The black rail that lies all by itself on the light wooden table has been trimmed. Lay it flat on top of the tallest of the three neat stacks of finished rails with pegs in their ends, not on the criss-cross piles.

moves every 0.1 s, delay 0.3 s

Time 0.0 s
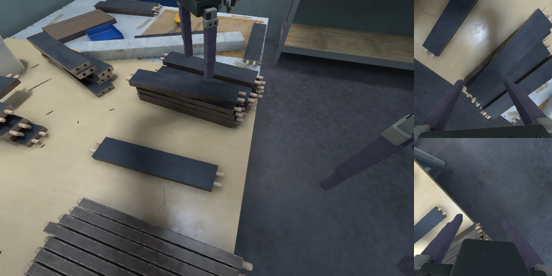C556 R543554259500600500551500414080e559489206 L497559337500600500450500586080e445487320

hold
L498501497500502500500
L495503492500504500500
L488507483500508500500
L481512474500513500500
L475514466500517500500
L473515462499519500500
L472516461499519500500
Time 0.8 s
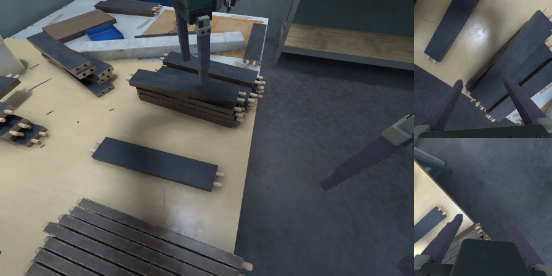C556 R543554259500600500550500414080e559489206 L494561332500600501456499590080e443486319

L473516461499519500500
L473518461500519500500
L474519462500519500500
L475525465500519501500
L479531470499519501500
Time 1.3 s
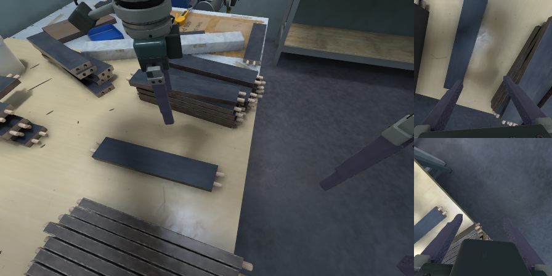C556 R543554259500600500550500414080e559489206 L481569313500600500488500599080e435478319

L485535478499518500500
L491535487500515500500
L496529495500511500500
L499520499
L500511500
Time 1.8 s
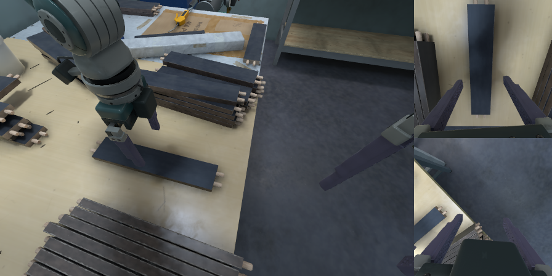C556 R543554259500600500550500414080e559489206 L470585298500600500522500598080e432488314

L500505500
hold
hold
L500500500
L500505500
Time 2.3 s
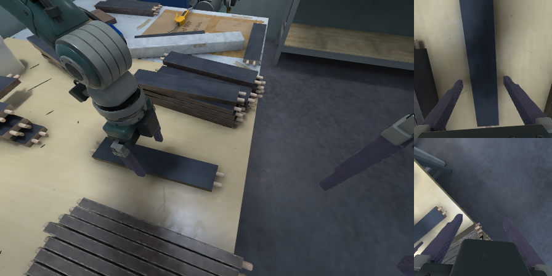C556 R543554259500600500550500414080e559489206 L470591298500600500526500596080e433492312

L500511500
L500516500
L500518500
L500517500
L500513500500500500460
L500509500500500500460
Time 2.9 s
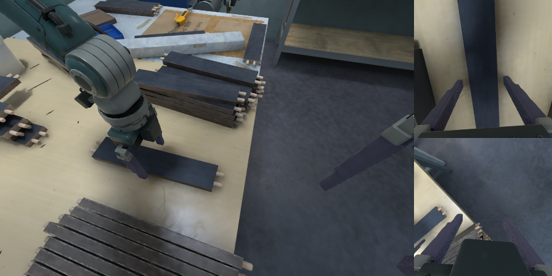C556 R543554259500600500550500414080e559489206 L470597298500600500526500597080e434496310

L500505500500500500460
hold
L500501500500500500460
L500500500500500500460
L500500500500500500490
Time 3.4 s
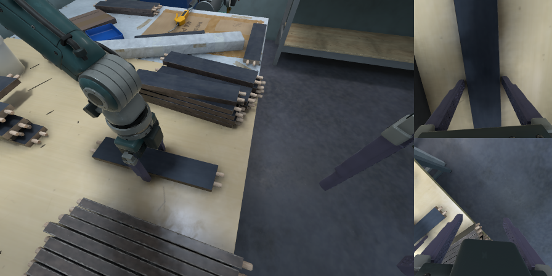C556 R543554259500600500550500414080e559489206 L470601298500600500526500597068e435499308

L500500500500500500490
L500500500500500500490
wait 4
L500494500
L500486500
L500473500
L500461501
L501452505
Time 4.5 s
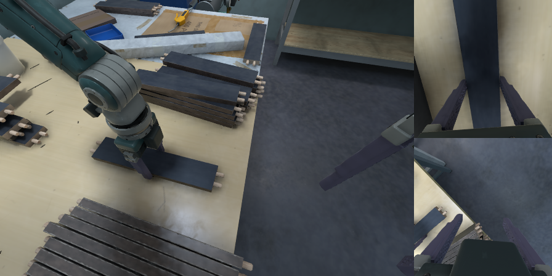C556 R543554259500600500550500414080e559489206 L470600298500600500526500596061e435499309

L504450513
L508459526
L512472540500499500500
L516485550
L517494553
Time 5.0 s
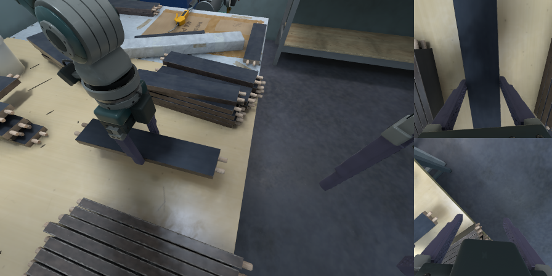C556 R543554259500600500550500414080e559489206 L471579301500600500526500596061e433480317

L517498553
L517499553
L517500553
L516501551
L514503544
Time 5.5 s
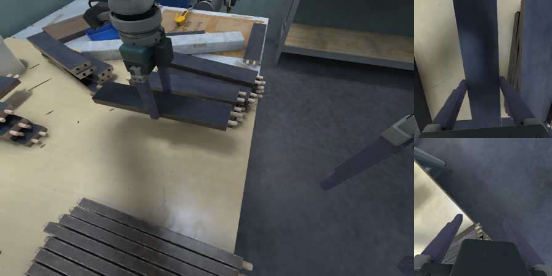C556 R543554259500600500550500414080e559489206 L478573326500600499525501597061e436480319

L511506535
L507509522
L503509511
L500506504
hold
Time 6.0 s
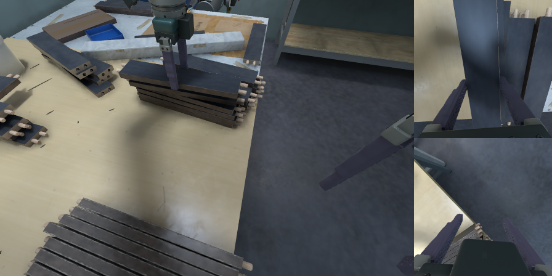C556 R543554259500600500550500414080e559489206 L485575347500600499525501597061e446491318

hold
L500500500
hold
L500501501
L500504502
L500507501
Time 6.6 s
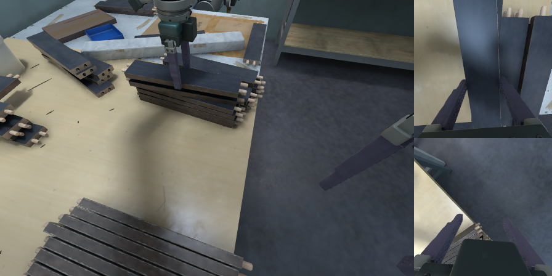C556 R543554259500600500550500414080e559489206 L485578349500600500525500597061e447492318

L500508501
L500506500
L501504501
hold
hold
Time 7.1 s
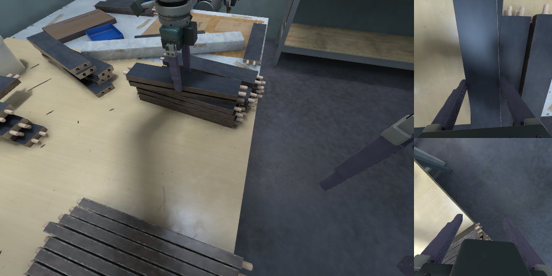C556 R543554259500600500550500414080e559489206 L485580349500600500525500597061e449494317

hold
L500502500501500499519
hold
hold
hold
hold
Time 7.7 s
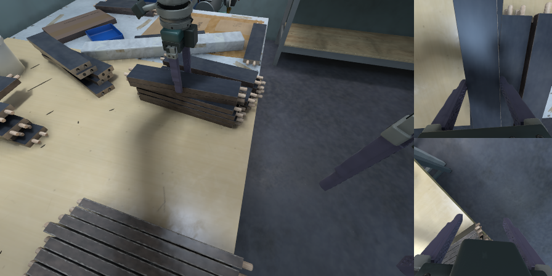C556 R543554259500600500550500414080e559489206 L485581349500600500525500597061e449494317

hold
hold
L500501500500500500500
L500500500
hold
L500499500
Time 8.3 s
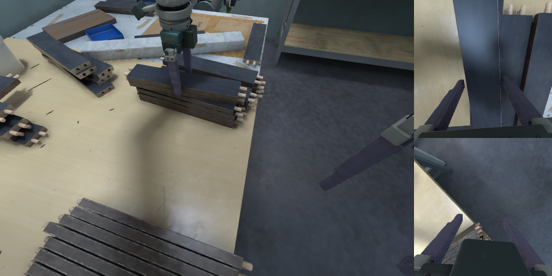C556 R543554259500600500550500414080e559489206 L485581349500600500525500597080e449494317

L500493500
L500484499
L498471495
L495460488
L492460476
L489467467
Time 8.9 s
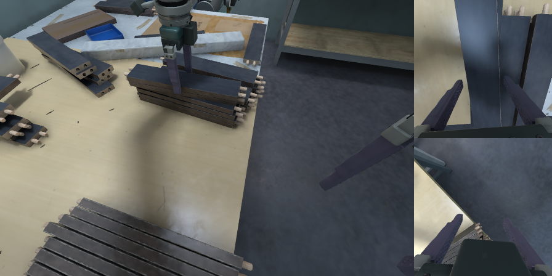C556 R543554259500600500550500414080e559489206 L485578349500600500525500597080e447493318

L490478467
L493486477
L497493488
hold
hold
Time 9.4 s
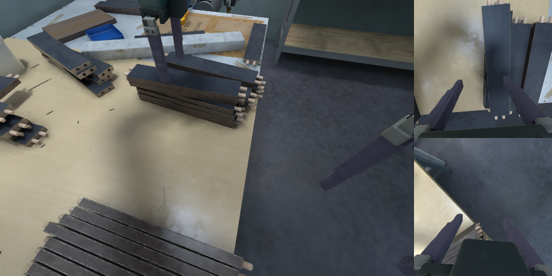C556 R543554259500600500550500414080e559489206 L482562338500600501525499597080e436475320

hold
hold
hold
hold
hold
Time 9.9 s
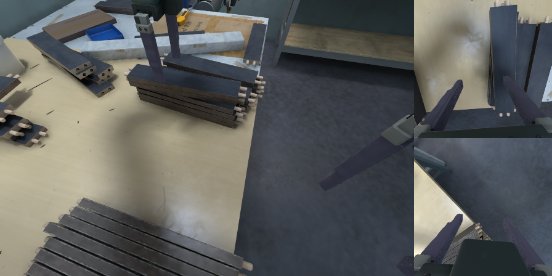C556 R543554259500600500550500414080e559489206 L481560335500600500525500597080e435472320

hold
hold
hold
hold
hold
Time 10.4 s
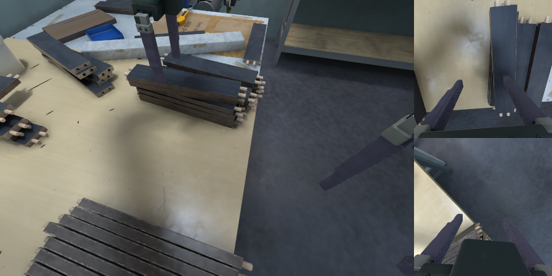C556 R543554259500600500550500414080e559489206 L481560335500600500525500597080e435472320

hold
hold
hold
hold
hold
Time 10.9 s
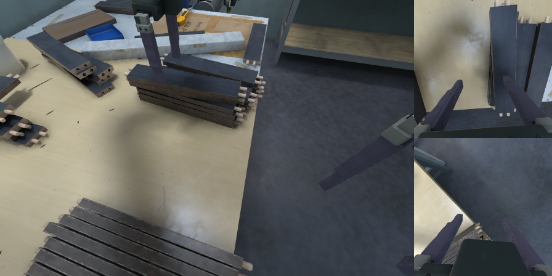C556 R543554259500600500550500414080e559489206 L481560335500600500525500597080e435472320

done
